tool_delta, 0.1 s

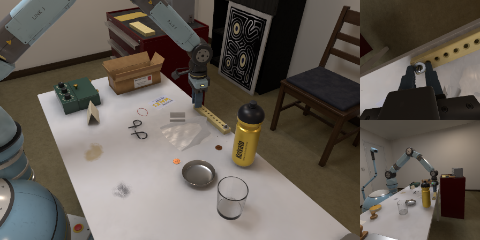R 70 643 964, 0 100 0, 28 0 -96, 22. Camera 1416, 0 61 80, 100 0 0

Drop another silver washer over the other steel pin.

R500501499500500500516
